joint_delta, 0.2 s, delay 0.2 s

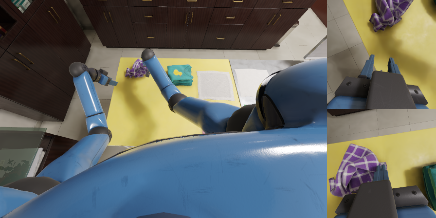R joints -12 34 67 -14 -73 29, 734 -136 877, 51 -14 -85, -28 -96 -1, 2. L joints 1 26 90 23 -99 -48, 635 144 926, 28 -38 -88, -81 -58 0, 41. Torso joints 653. Base. Camera 86 -18 1560, 38 -13 -91, -31 -95 0

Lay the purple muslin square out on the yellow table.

R481448642486473470499 L500499501500500500500 B500500500
